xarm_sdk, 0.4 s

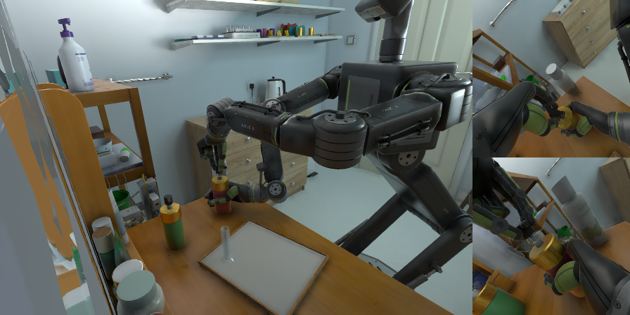R 596 13 59, 93 31 -20, 31 -95 0, 9, tips 16 32 122, 21 63 124, 5 50 123, -12 55 120, -27 72 109. L 560 -3 169, 0 1 -100, -33 94 1, 13, tips 15 -29 124, 23 -57 125, 6 -57 125, -10 -43 56, -22 -42 51. Base. Camera 583 734 510, -10 -91 -39, -99 13 -5
right.set_servo_cartesian([596.5, 13.3, 59.0, 179.3, -78.2, 18.9])
right.set_gripper_position(82)
right.move_thumb(15.5, 31.9, 121.8)
right.move_index(21.3, 62.7, 123.8)
right.move_middle(4.7, 49.8, 123.1)
right.move_ring(-12.4, 55.2, 119.7)
right.move_little(-27.4, 71.8, 109.0)
left.set_servo_cartesian([560.2, -2.9, 169.2, 179.3, 0.4, -160.9])
left.set_gripper_position(117)
left.move_thumb(15.3, -28.9, 124.2)
left.move_index(23.4, -57.3, 125.4)
left.move_middle(6.3, -56.9, 125.4)
left.move_ring(-9.7, -43.3, 55.6)
left.move_little(-21.6, -41.8, 51.1)
base.move(0.0, 0.0, 0.0)

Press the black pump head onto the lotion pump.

right.set_servo_cartesian([596.2, 13.5, 59.4, 179.6, -78.0, 18.6])
right.set_gripper_position(0)
right.move_thumb(15.3, 52.3, 115.7)
right.move_index(21.6, 55.7, 122.7)
right.move_middle(3.9, 48.9, 123.0)
right.move_ring(-12.2, 51.6, 118.4)
right.move_little(-26.8, 69.2, 108.9)
left.set_servo_cartesian([559.8, -2.9, 150.9, 179.1, 0.3, -160.9])
left.set_gripper_position(0)
left.move_thumb(17.6, -56.7, 114.1)
left.move_index(20.9, -43.8, 120.3)
left.move_middle(5.4, -43.1, 118.6)
left.move_ring(-9.9, -42.8, 55.7)
left.move_little(-20.9, -40.9, 51.8)
